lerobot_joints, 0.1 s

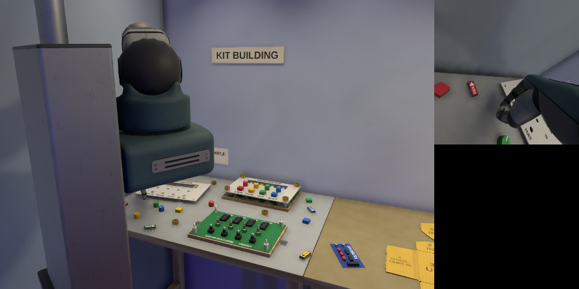R joints -68 74 91 -22 0, 261 544 37, 0 0 -100, 37 93 0, 2, tips 15 32 124, 17 54 126, 7 44 66. Torso joints 834. Base. Camera -223 -601 550, 56 79 -26, 81 -59 -1
{"j1.pos": -68.2, "j2.pos": 73.5, "j3.pos": 91.2, "j4.pos": -22.0, "j5.pos": 0.0, "grip.pos": 2, "thumb_x.pos": 15.5, "thumb_y.pos": 32.4, "thumb_z.pos": 123.7, "index_x.pos": 17.1, "index_y.pos": 54.5, "index_z.pos": 125.6, "middle_x.pos": 6.5, "middle_y.pos": 44.0, "middle_z.pos": 66.2, "t1.pos": 833.5, "forward.pos": 0.0, "left.pos": 0.0, "turn_left.pos": 0.0}

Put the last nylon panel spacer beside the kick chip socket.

{"j1.pos": -66.3, "j2.pos": 67.3, "j3.pos": 98.4, "j4.pos": -22.9, "j5.pos": 0.1, "grip.pos": 0, "thumb_x.pos": 16.4, "thumb_y.pos": 42.4, "thumb_z.pos": 120.7, "index_x.pos": 18.5, "index_y.pos": 43.4, "index_z.pos": 121.6, "middle_x.pos": 6.5, "middle_y.pos": 44.0, "middle_z.pos": 63.9, "t1.pos": 833.4, "forward.pos": 0.0, "left.pos": 0.0, "turn_left.pos": 0.0}
